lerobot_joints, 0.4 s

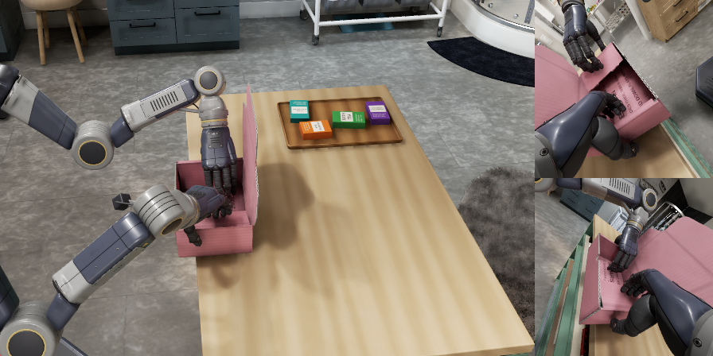R joints 31 42 -39 91 62 -80 -40, 540 -88 926, 18 20 -96, 43 87 26, 54, tips 15 11 124, 21 79 125, 4 81 125, -12 86 122, -28 83 109. L joints -6 54 12 58 27 -109 -84, 572 100 878, 5 3 -100, 3 100 3, 65, tips 16 -7 124, 21 -87 125, 4 -87 125, -12 -87 121, -27 -86 110. Torso joints 532. Base. Camera 524 -1054 1783, 12 79 -61, 99 -14 1
{"right_j1.pos": 30.7, "right_j2.pos": 42.5, "right_j3.pos": -39.1, "right_j4.pos": 91.3, "right_j5.pos": 62.4, "right_j6.pos": -80.4, "right_j7.pos": -39.9, "right_grip.pos": 56, "right_thumb_x.pos": 15.2, "right_thumb_y.pos": 11.1, "right_thumb_z.pos": 124.4, "right_index_x.pos": 20.9, "right_index_y.pos": 79.0, "right_index_z.pos": 125.2, "right_middle_x.pos": 4.1, "right_middle_y.pos": 80.5, "right_middle_z.pos": 124.6, "right_ring_x.pos": -12.0, "right_ring_y.pos": 85.7, "right_ring_z.pos": 121.8, "right_little_x.pos": -27.6, "right_little_y.pos": 83.5, "right_little_z.pos": 109.2, "left_j1.pos": -6.4, "left_j2.pos": 54.1, "left_j3.pos": 12.3, "left_j4.pos": 58.4, "left_j5.pos": 27.0, "left_j6.pos": -108.9, "left_j7.pos": -84.3, "left_grip.pos": 68, "left_thumb_x.pos": 15.6, "left_thumb_y.pos": -7.2, "left_thumb_z.pos": 123.9, "left_index_x.pos": 21.0, "left_index_y.pos": -87.1, "left_index_z.pos": 124.5, "left_middle_x.pos": 4.5, "left_middle_y.pos": -86.9, "left_middle_z.pos": 124.9, "left_ring_x.pos": -12.2, "left_ring_y.pos": -87.2, "left_ring_z.pos": 121.3, "left_little_x.pos": -27.1, "left_little_y.pos": -86.4, "left_little_z.pos": 110.0, "t1.pos": 532.4, "forward.pos": 0.0, "left.pos": 0.0, "turn_left.pos": 0.0}

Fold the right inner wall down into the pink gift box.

{"right_j1.pos": 27.4, "right_j2.pos": 50.7, "right_j3.pos": -42.6, "right_j4.pos": 79.7, "right_j5.pos": 67.0, "right_j6.pos": -83.6, "right_j7.pos": -53.7, "right_grip.pos": 49, "right_thumb_x.pos": 15.2, "right_thumb_y.pos": 17.4, "right_thumb_z.pos": 124.4, "right_index_x.pos": 21.0, "right_index_y.pos": 76.2, "right_index_z.pos": 125.2, "right_middle_x.pos": 4.1, "right_middle_y.pos": 80.5, "right_middle_z.pos": 125.2, "right_ring_x.pos": -12.8, "right_ring_y.pos": 77.6, "right_ring_z.pos": 121.8, "right_little_x.pos": -27.6, "right_little_y.pos": 75.8, "right_little_z.pos": 109.3, "left_j1.pos": -6.7, "left_j2.pos": 53.3, "left_j3.pos": 11.5, "left_j4.pos": 57.9, "left_j5.pos": 25.7, "left_j6.pos": -107.6, "left_j7.pos": -84.5, "left_grip.pos": 71, "left_thumb_x.pos": 15.4, "left_thumb_y.pos": -7.1, "left_thumb_z.pos": 123.9, "left_index_x.pos": 20.0, "left_index_y.pos": -93.1, "left_index_z.pos": 125.5, "left_middle_x.pos": 3.5, "left_middle_y.pos": -86.9, "left_middle_z.pos": 125.9, "left_ring_x.pos": -12.1, "left_ring_y.pos": -87.4, "left_ring_z.pos": 121.3, "left_little_x.pos": -27.7, "left_little_y.pos": -89.2, "left_little_z.pos": 108.8, "t1.pos": 532.6, "forward.pos": 0.0, "left.pos": 0.0, "turn_left.pos": 0.0}
